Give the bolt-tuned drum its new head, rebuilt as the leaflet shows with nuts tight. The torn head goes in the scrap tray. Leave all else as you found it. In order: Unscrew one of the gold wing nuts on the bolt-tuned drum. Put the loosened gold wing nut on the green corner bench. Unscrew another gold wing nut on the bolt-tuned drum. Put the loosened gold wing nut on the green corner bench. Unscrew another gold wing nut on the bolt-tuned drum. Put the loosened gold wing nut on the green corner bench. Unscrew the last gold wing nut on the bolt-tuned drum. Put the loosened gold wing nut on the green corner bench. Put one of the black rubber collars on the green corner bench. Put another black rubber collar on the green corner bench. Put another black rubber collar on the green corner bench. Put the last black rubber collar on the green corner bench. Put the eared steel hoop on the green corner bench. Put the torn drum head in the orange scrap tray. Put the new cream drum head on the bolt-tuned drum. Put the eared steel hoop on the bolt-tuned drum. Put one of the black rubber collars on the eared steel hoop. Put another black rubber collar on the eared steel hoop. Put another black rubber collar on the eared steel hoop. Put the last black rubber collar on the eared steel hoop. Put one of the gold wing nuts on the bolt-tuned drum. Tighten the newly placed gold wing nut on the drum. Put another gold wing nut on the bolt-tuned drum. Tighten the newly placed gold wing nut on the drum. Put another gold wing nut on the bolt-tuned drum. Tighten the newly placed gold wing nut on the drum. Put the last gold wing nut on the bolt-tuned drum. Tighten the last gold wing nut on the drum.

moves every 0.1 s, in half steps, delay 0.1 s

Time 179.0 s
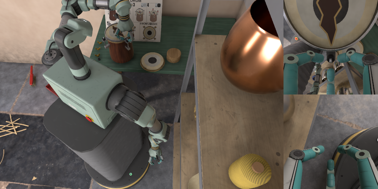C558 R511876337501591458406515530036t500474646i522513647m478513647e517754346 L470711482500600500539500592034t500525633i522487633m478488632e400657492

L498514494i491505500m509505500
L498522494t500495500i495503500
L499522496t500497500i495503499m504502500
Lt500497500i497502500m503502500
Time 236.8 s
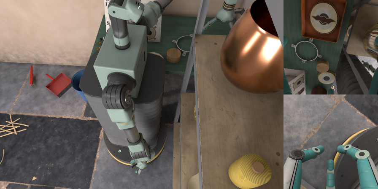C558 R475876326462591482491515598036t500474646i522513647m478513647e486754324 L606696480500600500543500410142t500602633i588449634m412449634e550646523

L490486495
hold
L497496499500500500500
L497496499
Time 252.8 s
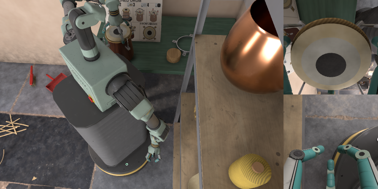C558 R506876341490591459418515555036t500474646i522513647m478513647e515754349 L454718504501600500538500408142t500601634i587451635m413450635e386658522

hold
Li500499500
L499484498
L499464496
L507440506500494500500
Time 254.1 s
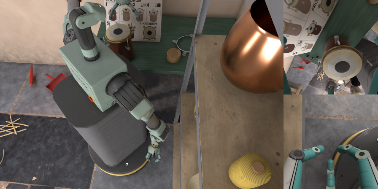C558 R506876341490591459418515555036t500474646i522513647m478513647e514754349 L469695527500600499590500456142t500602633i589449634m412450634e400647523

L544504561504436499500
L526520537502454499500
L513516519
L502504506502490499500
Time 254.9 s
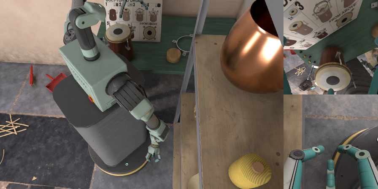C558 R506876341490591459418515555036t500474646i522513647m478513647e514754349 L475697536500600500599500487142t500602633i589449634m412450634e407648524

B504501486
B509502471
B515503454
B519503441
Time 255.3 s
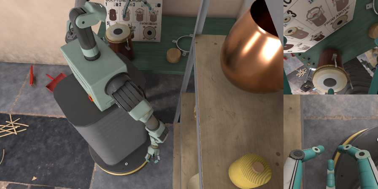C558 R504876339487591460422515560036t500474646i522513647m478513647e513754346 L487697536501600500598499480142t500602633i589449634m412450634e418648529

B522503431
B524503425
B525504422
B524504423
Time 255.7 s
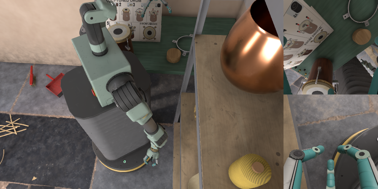C558 R500876334479591464436515575036t500474646i522513647m478513647e510754339 L523697530500600500592500461142t500602633i589449634m412450634e454648537

B522504429
B519503438
B516502449
B511502463
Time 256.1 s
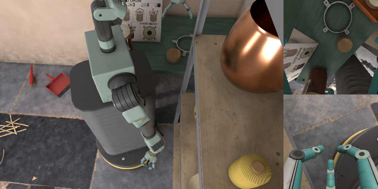C558 R495876330473591468450515585036t500474646i522513647m478513647e506754333 L553697519500600500584500445142t500602633i589449634m412450634e485648538

B506501480
hold
hold
hold
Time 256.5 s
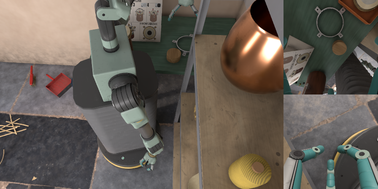C558 R494876329472591469453515587036t500474646i522513647m478513647e505754332 L558697516500600500582500442142t500602633i589449634m412450634e491648537

hold
hold
hold
hold
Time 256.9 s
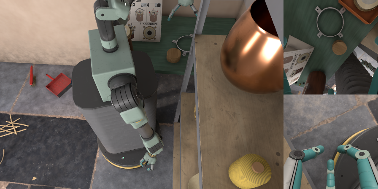C558 R494876329472591469453515587036t500474646i522513647m478513647e505754332 L558697516500600500582500442142t500602633i589449634m412450634e492648537

hold
L505516502500484500500
L515540505500468500500
L525572510500446500500
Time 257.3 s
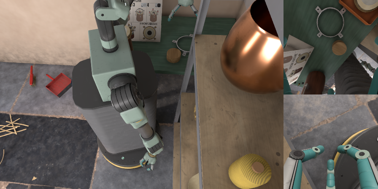C558 R494876329472591469453515587036t500474646i522513647m478513647e505754332 L559700516500600500586500449142t500602633i589449634m412450634e492650537

L528592513500434500500
L532606516500426500500
L532612516500422500500
L533614515500420500500
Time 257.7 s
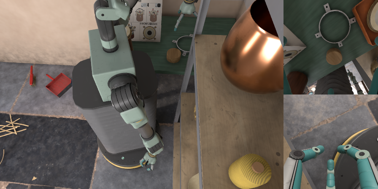C558 R494876329472591469453515587036t500474646i522513647m478513647e505754332 L565718519500600500599500488142t500602633i589449634m412450634e497660537

L533614515502418499500
L534614517501418497500
L533614515501418497500
L532612516499420498500
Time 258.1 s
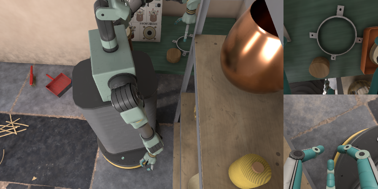C558 R494876329472591469453515587036t500474646i522513647m478513647e505754332 L571738522499600500593501537142t500602633i589449634m412450634e502672534

L531608514500424500500
L523598511502432499500
L517584506502442499500
L508564504501458497500
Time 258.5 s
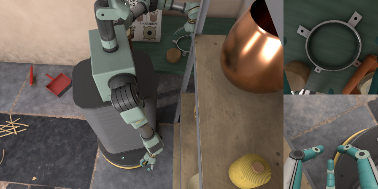C558 R494876329472591469453515587036t500474646i522513647m478513647e505754332 L576757525499600500569501573142t500602633i589449634m412450634e507684529

L503548501501472497500
L498526501
L499510498
hold
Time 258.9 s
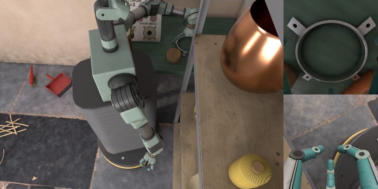C558 R494876329472591469453515587036t500474646i522513647m478513647e505754332 L576763525500600500559500581142t500602633i589449634m412450634e508688528

L499496498500500500500
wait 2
L499504498
L500512500
L500518500
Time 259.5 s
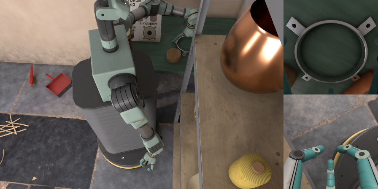C558 R494876329472591469453515587036t500474646i522513647m478513647e505754332 L577764525500600500559500581142t500602633i589449634m412450634e508689528

L500518500
L497512499
hold
hold
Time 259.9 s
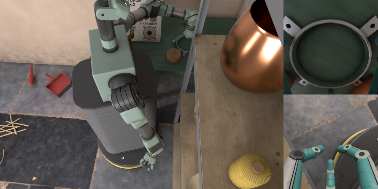C558 R494876329472591469453515587036t500474646i522513647m478513647e505754332 L577767525500600500559500581142t500602633i589449634m412450634e509690527

hold
Lt500496503i497502501m504502503
Lt500495504i497502502m505502504
Li496502503
Lt500496503i496502503m505503504
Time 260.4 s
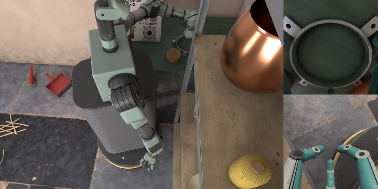C558 R494876329472591469453515587036t500474646i522513647m478513647e505754332 L577767525500600500559500581142t500598636i586451636m416451637e508690527

Lt500496503i496503504m505503504
Lt500496503i496503504m505503504
Lt500496503i496502503m501500500
Lt500496503i498501502m500500499
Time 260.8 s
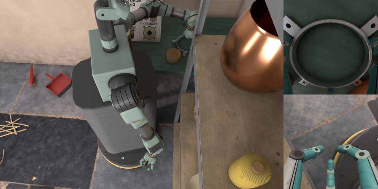C558 R494876329472591469453515587036t500474646i522513647m478513647e505754332 L577767525500600500559500581142t500593640i582453639m418452638e508690527

Lt500496502i492504505m509505505
Lt500485506i476514510m526515511
Lt500473508i460523511m542524512
Lt500469509i455526510m546527511
Lm546526510
Li457524509
L499500498500500500500
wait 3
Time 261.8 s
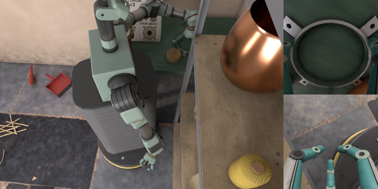C558 R494876329472591469453515587036t500474646i522513647m478513647e505754332 L577767525500600500559500581142t500591641i579455641m420454640e508690527

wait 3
Lt500471508m547527510
hold
L496494500
L493488498
L491478499
L489472500i457522509m547526510
L491472499
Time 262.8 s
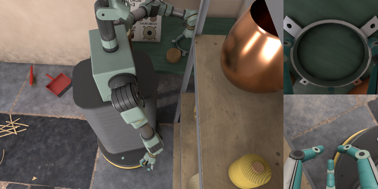C558 R494876329472591469453515587036t500474646i522513647m478513647e505754332 L576765526500600500559500581142t500591641i579455641m420455640e507689528

L494480496
hold
hold
hold
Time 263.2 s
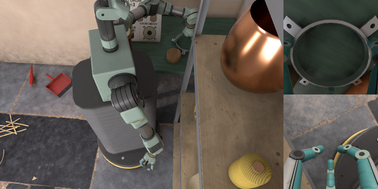C558 R494876329472591469453515587036t500474646i522513647m478513647e505754332 L575763525500600500559500581142t500591641i579455641m420455640e507688529

L498468494
L496440489500498500500
L494404477500496500500
L490386461500492500500
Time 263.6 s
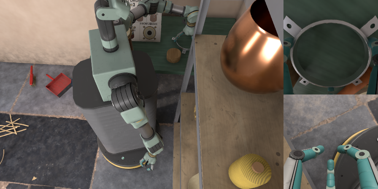C558 R494876329472591469453515587036t500474646i522513647m478513647e505754332 L575756524499600500558500581142t500591641i579455641m420455640e506684530

L491374448500490500500t499471508m548526510
L489370442500490500500
L489370440500490500500
L488370438500490500500
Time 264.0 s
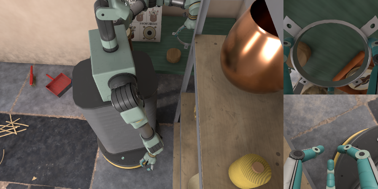C558 R494876329472591469453515587036t500474646i522513647m478513647e505754332 L574735515500600500553500585142t500591641i579455641m420455640e505673532

L488372438500490500500
L488372438498490501500
L488372438498490501500
L488370438498490501500
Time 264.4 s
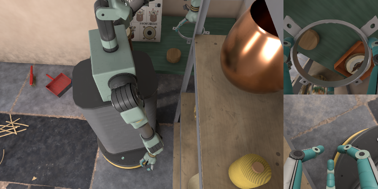C558 R494876329472591469453515587036t500474646i522513647m478513647e505754332 L572713505500600500548500588142t500591641i579455641m420455640e507662531

L490370438500488500500
L488376438500490500500
L489404436500490500500
L488442438501490502500t499471508i458521509m549526509
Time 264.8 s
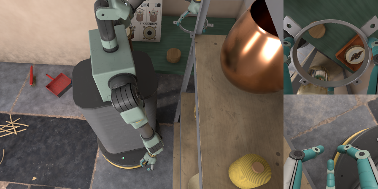C558 R494876329472591469453515587036t500474646i522513647m478513647e505754332 L570693494500600500542500591142t500591641i579455641m420455640e509650527

L490498455501490502500
L493536475
L497542492500496500500t499471508
L497522499t499471508m549527510
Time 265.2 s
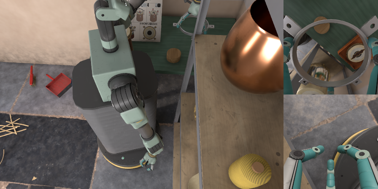C558 R494876329472591469453515587036t500474646i522513647m478513647e505754332 L569696488499600500538500593142t500591641i579455640m420454640e512652526

Lt499471508
Lt499471508
L497494497t499471508
Lt499471508
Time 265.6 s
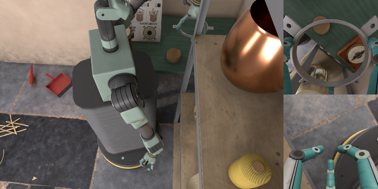C558 R494876329472591469453515587036t500474646i522513647m478513647e505754332 L569697488500600500537500593142t500591641i579455640m420454640e512653526

Lt499472508 B498499506
Lt499472508 B494497516
Lt499472508 B489494529
Lt499471508m550527509 B485492541
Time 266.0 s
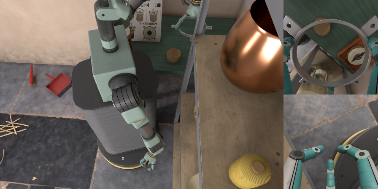C558 R495876329473591468449515585036t500474646i522513647m478513647e506754332 L565697492499600500534500594142t500591641i579455640m420454640e505653526

L492490496499500498500t499471508 B481489553
Lt498472508 B478487562
Lt498472508 B475485570
Lt498472508 B473484577
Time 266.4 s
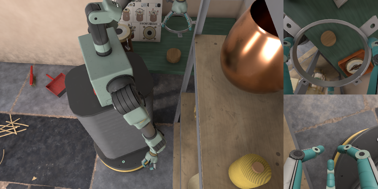C558 R499876329479591464436515575036t500474646i522513647m478513647e509754334 L540697501500600500518500598142t500591641i579455640m421454640e476653526

Lt498472508i457520509 B471483582
Lt498472508 B470482584
Lt498472508 B470482585
Lt498472508 B470482584
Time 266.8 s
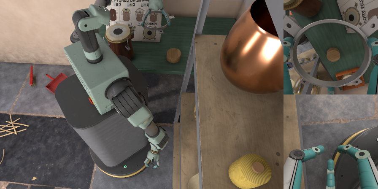C558 R505876331488591460421515559036t500474646i522513647m478513647e513754339 L505697508500600500495500600142t500591641i579455640m421454640e437653518

Lt498472508 B472483580
Lt498472508i457520510 B473484574
Lt498472508 B476486567
Lt498472508 B479488559
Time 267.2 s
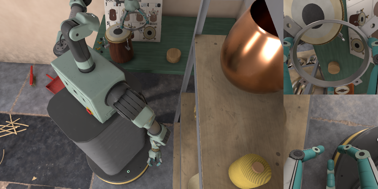C558 R509876334496591458410515541036t500474646i522513647m478513647e516754343 L473697507500600500474500597142t500591641i579455640m421454640e404653502

Lt498472508 B483490549
Lt498472508 B487492537
Lt498472508 B491495525
Lt498472508 B495498512
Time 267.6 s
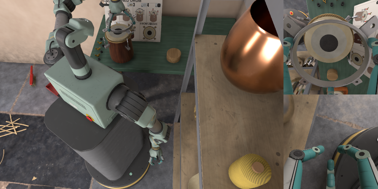C558 R512876336501591458406515531036t500474646i522513647m478513647e517754346 L456697504500600500463500593142t500591641i579455640m421454640e389653492

Lt498472508
Lt498472508
Lt498472508m551527509
Lt498472508
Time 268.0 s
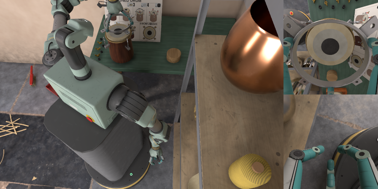C558 R512876337501591458406515530036t500474646i522513647m478513647e517754346 L455697504500600500463500593142t500591641i579455640m421454640e388653491

Lt498472508
Lt498472508
Lt498472508
Lt498472508i458520510
Lt498472508
Lt498472508
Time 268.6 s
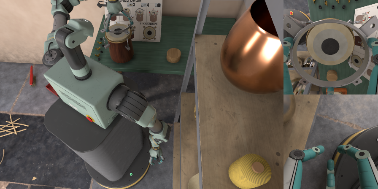C558 R512876336501591458406515530036t500474646i522513647m478513647e517754346 L455697504500600500463500593142t500591641i579455640m421454640e388653491

Lt498472508
L499496496t498472508m551528509
L495510498t498472508
L490530497t498472508
L490542497t498472508
L490544497t498472508
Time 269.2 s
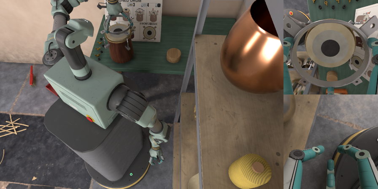C558 R512876336501591458406515530036t500474646i522513647m478513647e517754346 L454701504500600500463500593142t500591641i579455640m421454640e386656491

L495528498500498500500t498472508
L497512497t498472508
Lt498472508
Lt498472508
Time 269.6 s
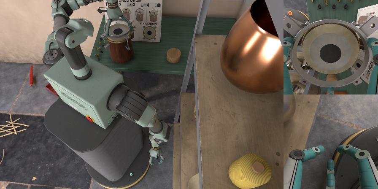C558 R512876336501591458406515530036t500474646i522513647m478513647e517754346 L454706504500600500462500592142t500591641i579455640m421454640e385659491

Lt498472508i458519510
Lt498472508
L499498496t498472508
L499502496t498473508
L499506496501500502500t498473508m552528509
L499504498t498473508
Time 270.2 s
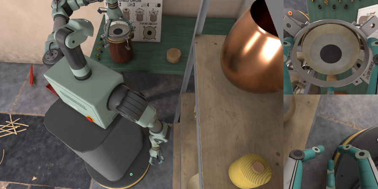C558 R512876336501591458406515530036t500474646i522513647m478513647e517754346 L453707504500600500462500592142t500591641i579455640m421454640e385659492

L501504497t498473508
L501504497t498473508
L500504496t498473508
Lt498473508
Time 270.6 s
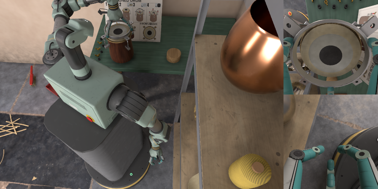C558 R512876336501591458406515530036t500474646i522513647m478513647e517754346 L454709504499600500462500592142t500591641i579455640m421454640e385660492

Lt498473508
L499494498t498473508
Lt498473508
Lt498473508
L499502496t498473508
L499510496t498473508
L499520496t498473508
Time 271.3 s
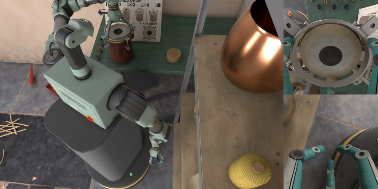C558 R512876336501591458406515530036t500474646i522513647m478513647e517754346 L454709504499600500462500592142t500591641i579455640m421454640e385661492

L499522498t498473508
L499516498t498473508
L501510497t498473508
L500502496t498473508
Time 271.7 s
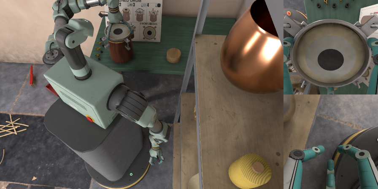C558 R512876336501591458406515530036t500474646i522513647m478513647e517754346 L453714504499600500462500592142t500591641i579455640m421454640e385664492

Lt498473508
Lt498473508
Lt498473508
Lt498473508
L499500498t498477507i465516510m545524510
L499498498t499491504i486507506m518510508
Lt500501500i501500500m499500500
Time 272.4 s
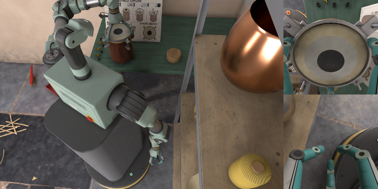C558 R512876336501591458406515530036t500474646i522513647m478513647e517754346 L454714504500600500462500592142t500592640i580454640m420454640e385664492

Lt500502499i501499499m498499499
Lt500502498i502498498m498499498
Lt500503497i503498497m498498497
Lt500510491i509495493m492495493
Lt500508494i508495495m492495494
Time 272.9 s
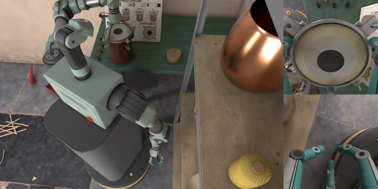C558 R512876336501591458406515530036t500474646i522513647m478513647e517754346 L454714504500600500462500592142t500597636i585452636m416451636e385664492

Li504497497m496498497
Lt500501500
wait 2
L499494496
L499478496
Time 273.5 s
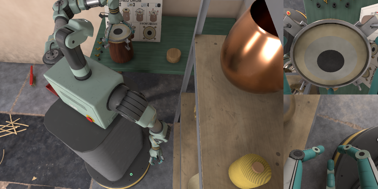C558 R512876336501591458406515530036t500474646i522513647m478513647e517754346 L454714504499600500462500592142t500602632i589449634m413450634e385664492

L499458496
L499442498
L501436497m499499499
L501450497
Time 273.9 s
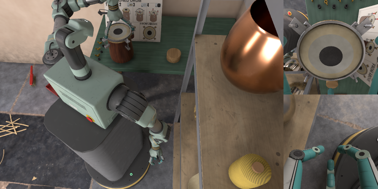C558 R512876336501591458406515530036t500474646i522513647m478513647e517754346 L453706504499600500462500592142t500602632i589449634m413450634e385659492

hold
hold
hold
hold
hold
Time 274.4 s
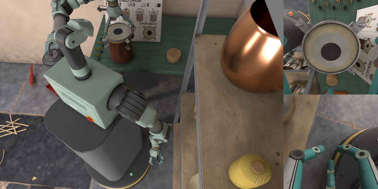C558 R512876336501591458406515530036t500474646i522513647m478513647e517754346 L454703504499600500462500592142t500602632i589449634m413450634e386657491

Lt500499501m499500500
Lt500495504i496502503m503502503
Lt500489509i490506508m509505508
Lt500483511i485509511m515508511
Lt500484510i486508510m514508510
Lt500490506
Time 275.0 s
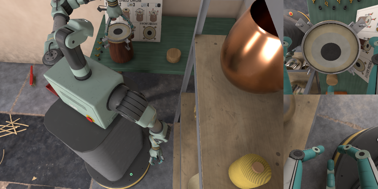C558 R512876336501591458406515530036t500474646i522513647m478513647e517754346 L454703504499600500462500592142t500589642i578455642m422455642e386657491

hold
hold
Li499501501
L496494500500502500500t500493500i493504501m506504500
